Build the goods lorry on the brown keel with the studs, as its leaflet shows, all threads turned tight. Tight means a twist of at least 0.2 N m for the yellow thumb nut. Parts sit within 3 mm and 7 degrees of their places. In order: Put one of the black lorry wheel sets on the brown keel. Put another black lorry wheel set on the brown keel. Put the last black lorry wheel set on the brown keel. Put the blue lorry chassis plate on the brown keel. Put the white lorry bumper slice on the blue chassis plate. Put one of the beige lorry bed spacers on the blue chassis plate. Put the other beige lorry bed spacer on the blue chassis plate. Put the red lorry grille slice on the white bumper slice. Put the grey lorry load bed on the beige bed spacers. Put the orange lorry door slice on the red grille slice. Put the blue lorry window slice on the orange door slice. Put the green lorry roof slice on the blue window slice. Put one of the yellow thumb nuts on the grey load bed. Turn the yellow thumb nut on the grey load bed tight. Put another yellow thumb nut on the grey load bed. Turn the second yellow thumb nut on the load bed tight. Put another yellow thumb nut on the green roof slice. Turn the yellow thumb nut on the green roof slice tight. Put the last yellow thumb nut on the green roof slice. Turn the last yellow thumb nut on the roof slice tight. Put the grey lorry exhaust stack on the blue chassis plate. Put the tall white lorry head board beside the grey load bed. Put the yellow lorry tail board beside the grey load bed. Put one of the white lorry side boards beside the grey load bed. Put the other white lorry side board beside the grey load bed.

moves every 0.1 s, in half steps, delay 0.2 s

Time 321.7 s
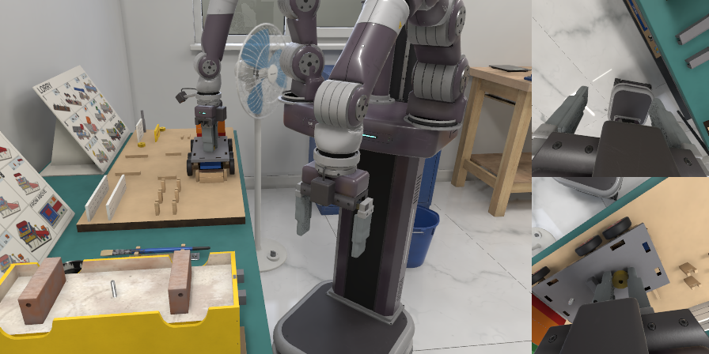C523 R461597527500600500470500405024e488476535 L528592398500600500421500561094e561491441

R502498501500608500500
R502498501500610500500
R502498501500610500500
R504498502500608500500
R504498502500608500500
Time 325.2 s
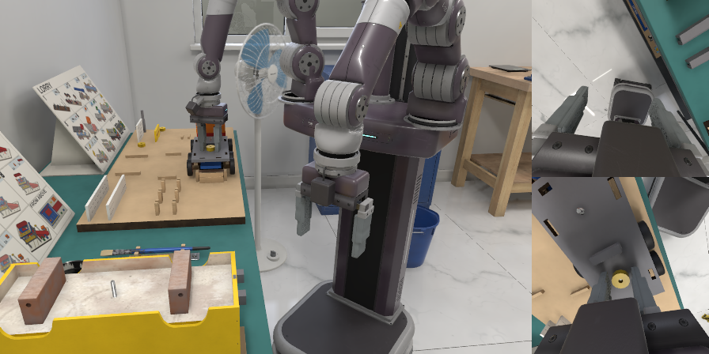C523 R461597527500600500600500495033e488476535 L529592398500600500421500561094e561490441

R502498501500392500500
R502498501500392500500
R502498501500390500500
R502498501500390500500
R502498501500392500500
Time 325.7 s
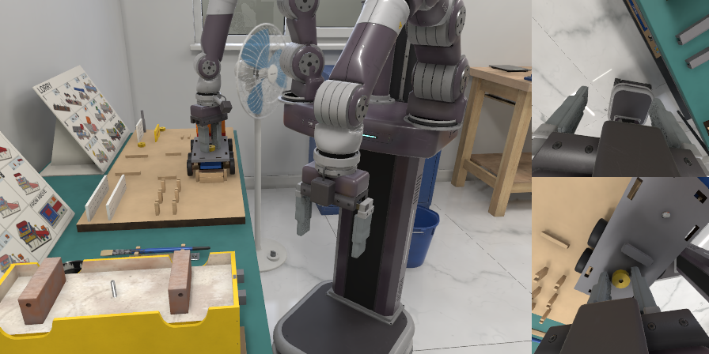C523 R461597527500600500556500583033e488476535 L529592398500600500421500561094e561491441

R502498501500392500500
R501498503500390500500
R501498503500390500500
R502500501502392501500
R502500501502390501500
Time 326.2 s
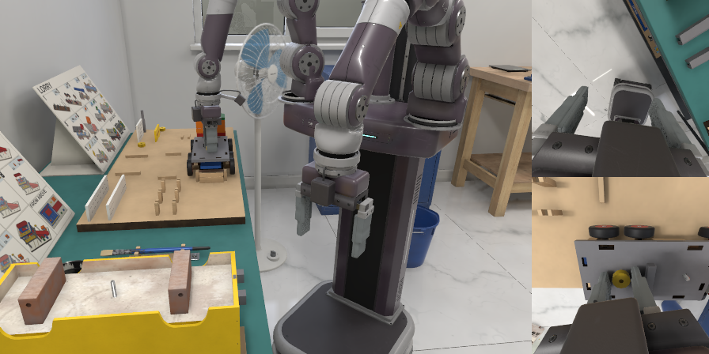C523 R461597527500600500458500591033e488476535 L529592398500600500421500561094e561491441

R502498501500390500500
R502498501500392500500
R502498501500392500500
R502498501500390500500
R502498501500390500500
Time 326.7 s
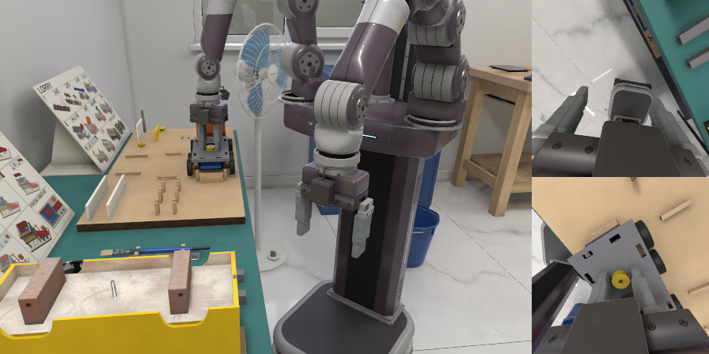C523 R461597527500600500401500512033e488476535 L529592398500600500421500561094e561491441

R502498501500390500500
R502498501499392502500
R502498501499392502500
R502498501500390500500
R502498501500406500483
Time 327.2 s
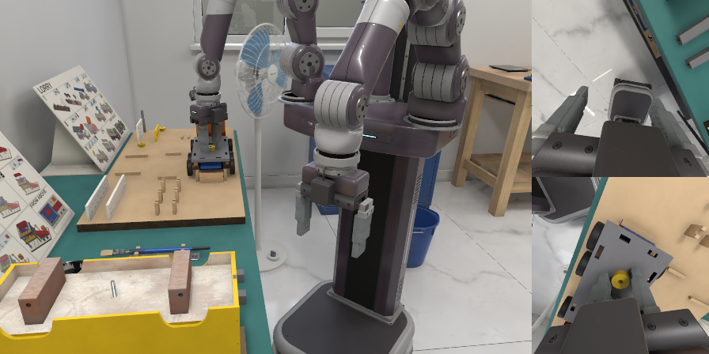C523 R461597527500600500439500421033e488476535 L528592398500600500421500561094e561491441

R502498501500482500500
R500498500500564500500
R500498500500602500500
R500498500499610502500
R502498501499610502490
